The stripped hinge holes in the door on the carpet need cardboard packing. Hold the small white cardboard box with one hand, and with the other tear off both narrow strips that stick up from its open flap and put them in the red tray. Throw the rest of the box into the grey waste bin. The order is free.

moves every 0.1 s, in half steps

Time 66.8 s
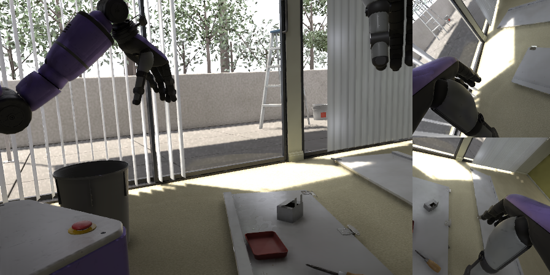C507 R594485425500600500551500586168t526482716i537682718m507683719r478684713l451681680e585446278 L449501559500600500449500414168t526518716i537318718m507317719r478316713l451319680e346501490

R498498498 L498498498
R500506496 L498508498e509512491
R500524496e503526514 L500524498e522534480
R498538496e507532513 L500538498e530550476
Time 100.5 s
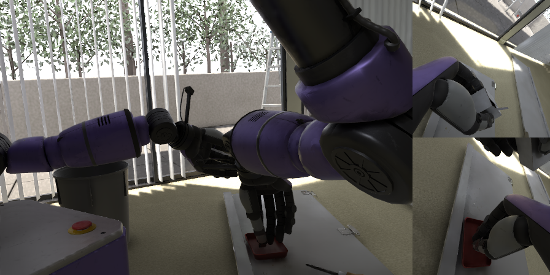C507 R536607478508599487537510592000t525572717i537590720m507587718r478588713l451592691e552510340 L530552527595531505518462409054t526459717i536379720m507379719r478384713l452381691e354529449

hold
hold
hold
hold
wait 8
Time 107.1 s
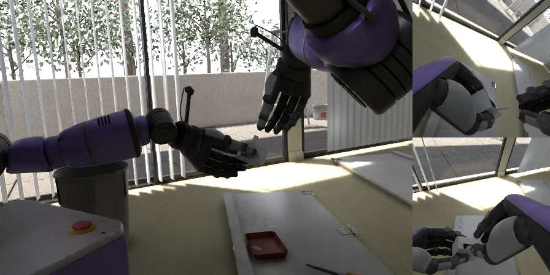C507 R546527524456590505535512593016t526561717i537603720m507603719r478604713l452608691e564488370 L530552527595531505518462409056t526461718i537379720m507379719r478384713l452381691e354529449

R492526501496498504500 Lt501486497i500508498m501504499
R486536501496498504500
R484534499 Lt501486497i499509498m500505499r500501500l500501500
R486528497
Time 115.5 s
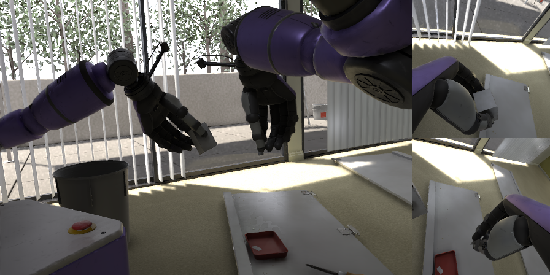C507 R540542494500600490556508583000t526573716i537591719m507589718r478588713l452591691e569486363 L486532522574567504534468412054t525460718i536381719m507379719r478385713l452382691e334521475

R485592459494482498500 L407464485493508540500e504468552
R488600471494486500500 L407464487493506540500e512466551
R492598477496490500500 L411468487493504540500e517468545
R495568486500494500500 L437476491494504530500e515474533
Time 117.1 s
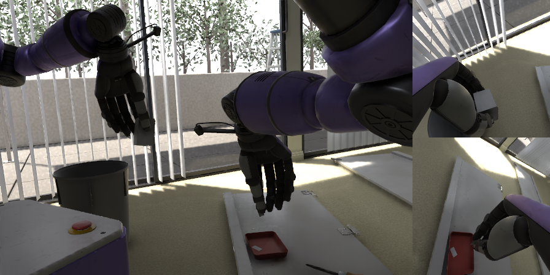C507 R537585485507599486540510591000t526573716i537591719m507589718r478588713l452591691e564497349 L443522515528596497545483412054t525460718i536381719m507379719r478385713l452382691e329464528

R497560492502496498500 L438490491492504529500e507390541
R497568490502494498500 L430490493492502531500e509390535
R499568492 L421492490491502535500e514390529
R500564494 L411498489491502539500e518390523
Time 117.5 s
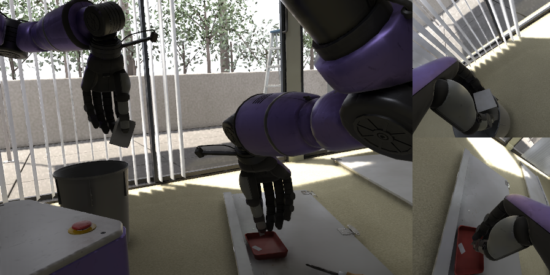C507 R536601483508599486537511592000t526573716i537591719m507589718r478588713l452591691e561501348 L425521513508599493547490413054t525460718i536380719m507379719r478385713l452382691e329440536

R500548498 L409512489491502541500e527400516
R500530500 L411526487491502541500e540412507
R498514498502500498500 L421552488493500538500e550430502
L436574493494500532500e560446497
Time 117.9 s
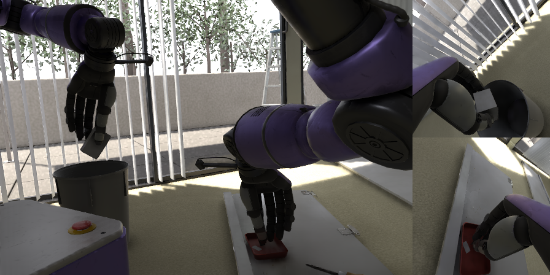C507 R536607483508599486537510592000t526573716i537591719m507589718r478588713l452591691e559503348 L406530510483598489549499413054t525460718i536380719m507379719r478385713l452382691e335421538

L458592497496500522500e563480493
L480598498499500512500e551526492
L492594497500500506500e535554493
L496586500e523558492
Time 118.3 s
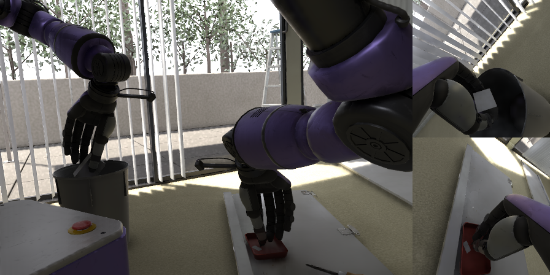C507 R536607483508599487537509592000t526573716i537591719m507589718r478588713l452591691e559503347 L401552510474596486549501413054t525460718i536380719m507379719r478385713l452382691e344423537

L498560500
L500536498
R500500500 L500516498
hold
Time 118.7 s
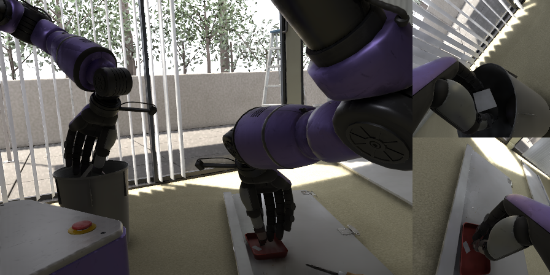C507 R536607483508599487537509592000t526573716i537591719m507589718r478588713l452591691e559503347 L401559510474596487549501413054t525460718i536380719m507379719r478385713l452382691e346429536

L500498500
hold
hold
hold
Rt503504499i499495498 Lt501492498i500504499m500502499
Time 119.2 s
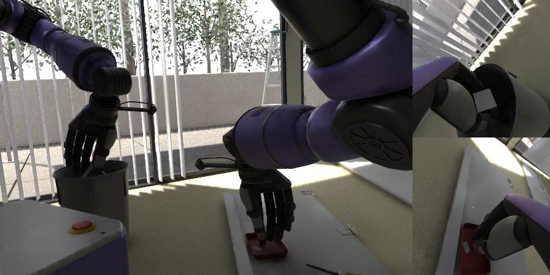C507 R536607483508599487537509592000t526573716i537591719m507589718r478588713l452591691e559503347 L401559510475596487549501413054t525460718i536380719m507379719r478385713l452382691e346429536

R500496500t500501500i500499500m500499500 L498496498t500499500i500501500m500501500
Rt500499500i500501500m500502500r500502500l500502500 Lt500502500i500499500m500499500r500498500l500498500
R500494500t500497500i500502500m500503500r500503500l500503500 L500496500t500503500i500498500m500497500r500497500l500497500
R500486498t501496500i500503500m500505500r500505500l500505500 L500496500t500503500i500496500m500496500r500495500l500495500
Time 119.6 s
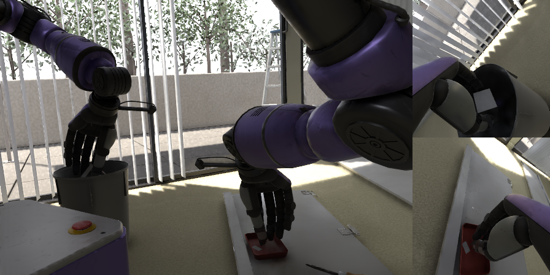C507 R536606483508599487537509592000t525571716i537593719m507591718r478591713l452594691e559503347 L401559510475596487549501413060t525463718i536378719m507377719r478383713l452380691e346429536

R500476498t501500500i500499500m500499500r500499500l500499500 L500494500t500505500i500492500m500493500r500490500l500490500
R500458500t501493501i500508500m500510501r500509500l500509500 L500486498t501510500i500487500m500489500r500483500l500481500
R498444500t500483501i500518501m500517501r500521501l500519500e513486511 L500476498t501508500m500490500r500484500
R500426500t500474501i499520501m500525501r500529500l500528500e519478514 L500460500t501504500i501494500
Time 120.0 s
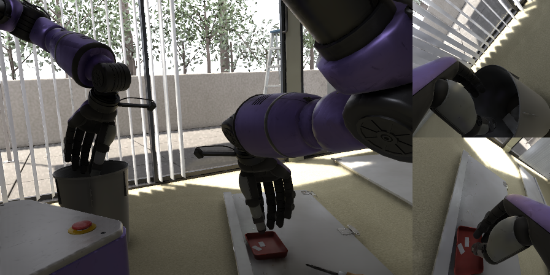C507 R536596483509599488537508592020t526559717i537606720m507604719r478606714l452608691e561501346 L401555510475596487548501413081t526472718i536365720m507365719r478365713l452361692e345427536

R500420500t500481500i499518500l499519500 L500444500
R500424502t500490500m500511500l500511500 L500428498e492460505
R498436500i500506499m500505500 L498420498e496450504
R498458498 L500424498e508432501
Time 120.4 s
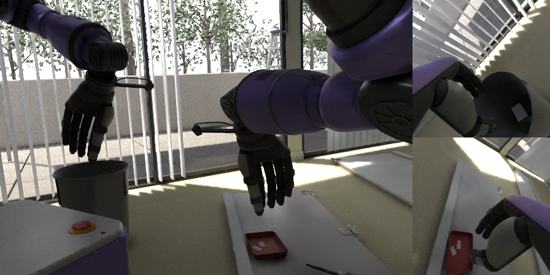C507 R536582483509599488537508592048t526544717i537619719m507619719r478621713l452624692e566496347 L401542510476596488549501413082t526472718i537365720m507364719r478363713l452360691e343417537

R500472500i500501500 L500436500e512434499
R500486500 L500456500e508462499
L500472500
L500486498
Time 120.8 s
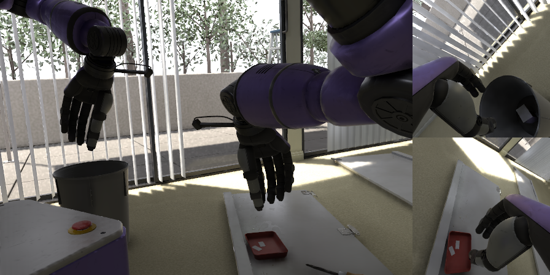C507 R536579483508599487537509592050t526544717i537620719m507620719r478621713l452624692e567495348 L401532510476596487549501413082t526472718i537365720m507364719r478363713l452360691e343406537

hold
R500498498
hold
hold
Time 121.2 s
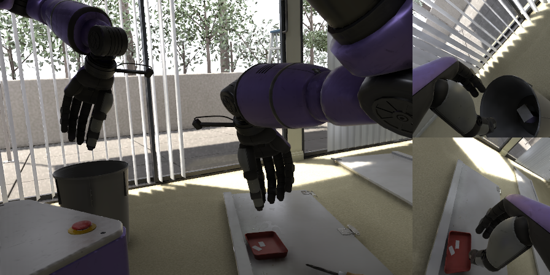C507 R536579483508599487537509592050t526544717i537620719m507620719r478621713l452624692e567495348 L401531510475596487549501413082t526472718i537365720m507364719r478363713l452360691e343406537

hold
hold
hold
hold
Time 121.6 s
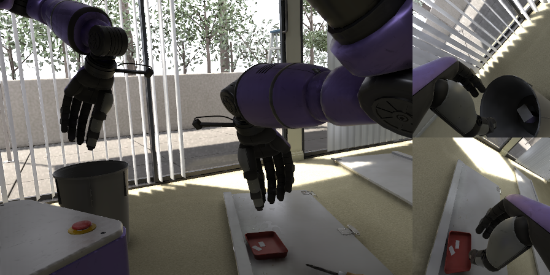C507 R536579483508599487537509592050t526544717i537620719m507620719r478621713l452624692e567495348 L401531510475596487549501413082t526472718i537365720m507364719r478363713l452360691e343406537

hold
hold
hold
hold
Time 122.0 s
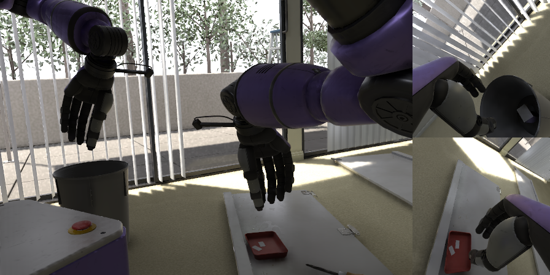C507 R536579483508599487537509592050t526544717i537620719m507620719r478621713l452624692e567495348 L401531510475596487549501413082t526472718i537365720m507364719r478363713l452360691e343406537

done
